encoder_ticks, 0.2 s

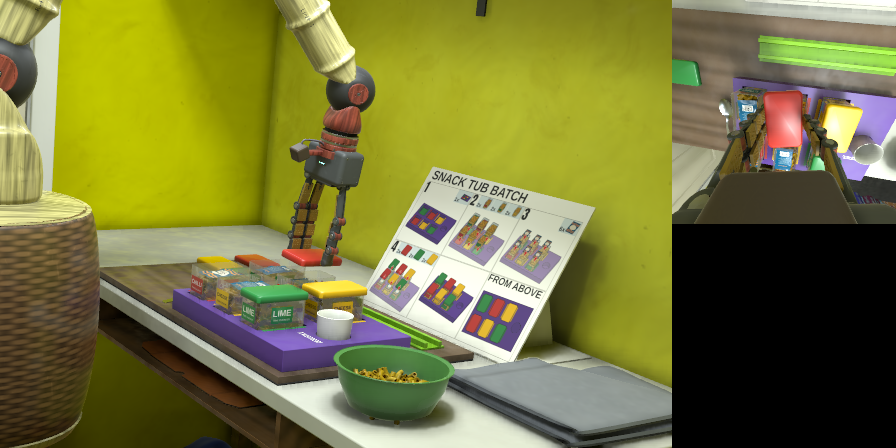R joints 9 22 32 88 8 44 -24, 583 -55 922, -8 11 -99, 16 -98 -12, 59. Torso joints 262. Base. Camera -464 -1613 1314, 56 81 -18, 83 -56 9
2145,2298,2409,3052,2141,2545,1774,59,262,0,0,2048

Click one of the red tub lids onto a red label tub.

2172,2290,2411,3064,2148,2547,1827,46,262,0,0,2048
